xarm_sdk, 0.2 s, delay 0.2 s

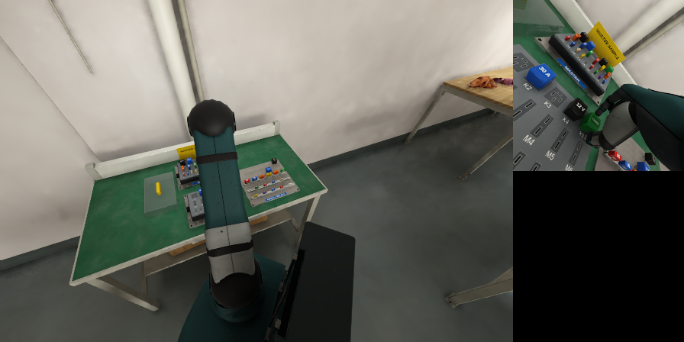R 356 -428 875, -8 -10 -99, 69 -73 2, 22, tips 15 21 124, 15 72 125, 6 44 69. Base. Head -68 46. Camera -30 98 1618, 26 -64 -72, -93 -38 0
arm.set_servo_cartesian([356.4, -427.7, 875.3, 178.8, 7.4, 43.1])
arm.set_gripper_position(196)
arm.move_thumb(14.7, 20.9, 123.7)
arm.move_index(15.3, 72.1, 125.2)
arm.move_middle(6.1, 44.1, 68.5)
base.move(0.0, 0.0, 0.0)
head.move(-67.9, 46.1)

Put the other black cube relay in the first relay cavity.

arm.set_servo_cartesian([356.1, -427.1, 885.5, 178.9, 7.4, 43.1])
arm.set_gripper_position(190)
arm.move_thumb(14.8, 21.0, 123.9)
arm.move_index(15.3, 71.4, 125.1)
arm.move_middle(6.2, 43.9, 74.2)
base.move(0.1, 0.0, 0.0)
head.move(-67.7, 46.0)
